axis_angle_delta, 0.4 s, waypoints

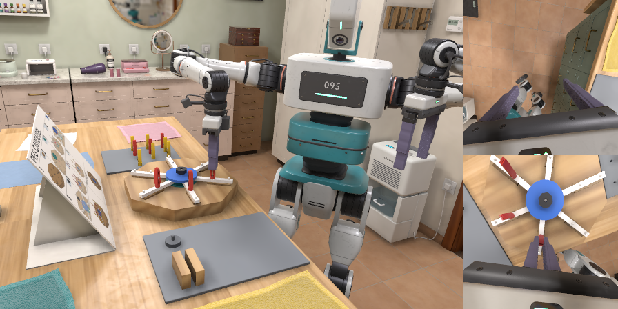R 392 -290 983, -1 -1 -100, -96 -27 1, 11. L 363 249 1107, 1 0 -100, 89 -45 0, 115. Base. Camera 1314 146 1442, -86 -35 -38, -39 92 5

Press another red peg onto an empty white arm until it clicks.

right position: 0.1 -0.2 -0.2; rotation: 0.00 0.00 1.00 2.5; gripper: 0.0
left position: 0.1 -0.1 0.0; rotation: 0.41 0.76 -0.51 0.3
base: 0.0 0.0 0.0
